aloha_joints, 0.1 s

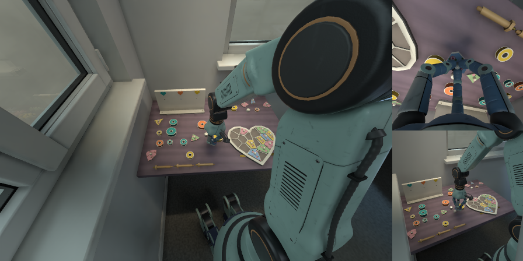R joints 4 9 122 2 37 -71, 369 -25 71, 0 1 -100, 41 91 1, 7, tips 0 -12 146, 10 5 146, -11 6 146. Torso joints 150. Base. Camera 53 184 632, 57 -21 -79, -35 -94 0
[0.070, 0.159, 2.131, 0.036, 0.652, -1.240, 0.05, 0.000, -0.012, 0.146, 0.010, 0.005, 0.146, -0.011, 0.006, 0.146, 0.150, 0.000, 0.000, 0.000]

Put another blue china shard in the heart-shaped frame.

[0.202, 0.165, 2.126, 0.064, 0.656, -1.183, 0.00, 0.000, -0.006, 0.143, 0.001, 0.000, 0.142, -0.002, 0.001, 0.142, 0.150, 0.000, 0.000, 0.000]
